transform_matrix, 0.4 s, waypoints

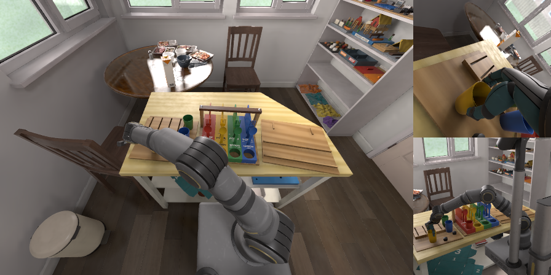R 441 427 73, 0 0 -100, 100 9 0, 47, tips 12 9 104, 18 69 105, 4 70 105. Base. Head 0 52. Camera 15 160 644, 62 0 -78, 0 -100 0
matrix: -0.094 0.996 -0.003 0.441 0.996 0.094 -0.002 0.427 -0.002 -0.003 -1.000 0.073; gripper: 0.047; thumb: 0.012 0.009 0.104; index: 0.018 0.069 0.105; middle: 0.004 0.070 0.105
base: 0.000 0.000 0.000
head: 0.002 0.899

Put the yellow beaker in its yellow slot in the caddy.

matrix: -0.068 0.998 -0.003 0.440 0.998 0.068 -0.003 0.420 -0.003 -0.003 -1.000 0.099; gripper: 0.033; thumb: 0.013 0.021 0.103; index: 0.018 0.061 0.105; middle: 0.004 0.066 0.104
